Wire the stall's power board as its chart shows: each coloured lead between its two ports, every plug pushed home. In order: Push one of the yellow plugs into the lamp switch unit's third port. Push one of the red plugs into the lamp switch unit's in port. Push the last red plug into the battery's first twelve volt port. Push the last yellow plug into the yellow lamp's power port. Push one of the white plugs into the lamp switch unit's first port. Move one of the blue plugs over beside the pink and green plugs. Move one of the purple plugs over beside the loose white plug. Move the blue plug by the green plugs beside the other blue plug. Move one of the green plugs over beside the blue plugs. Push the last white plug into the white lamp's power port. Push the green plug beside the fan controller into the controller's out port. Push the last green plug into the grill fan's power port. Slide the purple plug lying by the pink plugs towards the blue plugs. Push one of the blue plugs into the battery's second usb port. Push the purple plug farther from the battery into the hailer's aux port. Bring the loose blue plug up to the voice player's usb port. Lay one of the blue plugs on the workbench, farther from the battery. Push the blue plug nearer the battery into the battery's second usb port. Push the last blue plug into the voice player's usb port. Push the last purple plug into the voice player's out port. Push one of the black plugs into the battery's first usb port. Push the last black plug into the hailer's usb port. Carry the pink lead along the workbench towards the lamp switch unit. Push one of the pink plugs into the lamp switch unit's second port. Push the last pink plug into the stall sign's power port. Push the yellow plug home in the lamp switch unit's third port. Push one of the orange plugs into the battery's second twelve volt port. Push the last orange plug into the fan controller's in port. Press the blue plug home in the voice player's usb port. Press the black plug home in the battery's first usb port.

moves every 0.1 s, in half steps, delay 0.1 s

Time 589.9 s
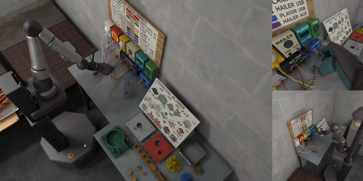C560 R465848492531574560588501453013t515527624i515566626m506544574r490540566l479539559e360751488

R630504474493546503500t501507499i501492498m500500498r500500499l500500499
R626512485493544503500t500502499i500497499m500500499r500501500l500499500
R618524498495542504500t500506499i500494499m500500499r500500499l500500499
R611534512497538503500t499498501i499504501m500500501r500500501l500500501
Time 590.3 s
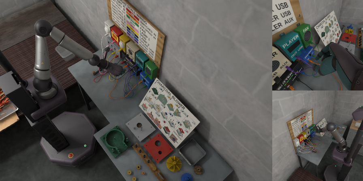C560 R486849489543577548575500434006t516531624i516560624m506544573r490540565l479539559e373756492

R602540521497534503500
R592544523497528503500
R572546522496520502500t500499500
R552546520498512501500e553548523
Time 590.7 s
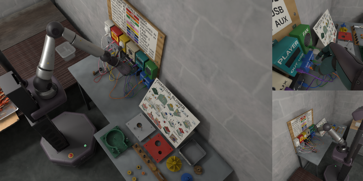C560 R502856491549578539562500421009t515529625i515563625m506544574r490540566l478539560e386763496

R534544518
R523538514
R515526509
hold
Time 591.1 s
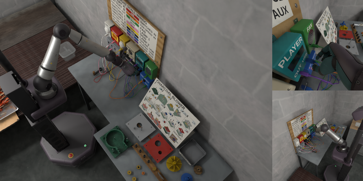C560 R508863494550579536559500419009t515529624i515564625m506544574r490540566l478539560e394770500

hold
R499500498
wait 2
Rt500505500i500496500
R499500498
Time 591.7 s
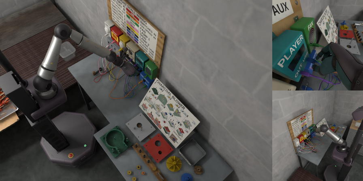C560 R509864495550579536559500419009t515529624i515564625m506544574r490540566l478539560e395772501

Rt500505500i501495500
Rt500505500i501495500
Rt500504500i501495500
Rt500504500i500495500
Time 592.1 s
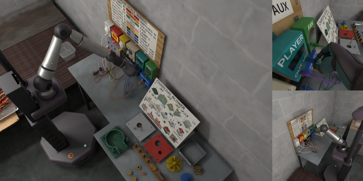C560 R509864495550579536559500419001t515535624i516558626m506544574r490540566l478539560e395772501

Rt500505500i500494500
Rt500501499i500498499
Rt501506498i501494497m500500499r500500499l501500499
Rt501513496i502487496m500500497r500500497l501500497
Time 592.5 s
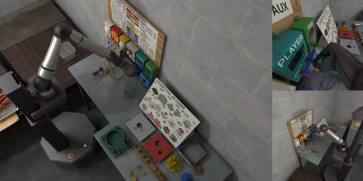C560 R509864495550579536559500419000t515537625i516556626m506544574r490540566l478539560e395772501

Rt501510498i502490498
Rt501508498i501491498m500500497r500500497l500500497
Rm500500497r500500497
Rt501509498i502490497m500500497r500500497l500501498
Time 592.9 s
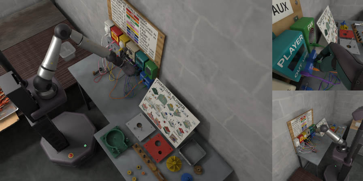C560 R509864495550579536559500419000t515538625i516555627m506544571r490540563l479539557e395772501

Rm500500497r500501498l500501498
Rt501510497i502489497m500500497r500501498
R500498500t501512496i501488496l500501498
R501498502t501513496i501486496m500501497r499501498
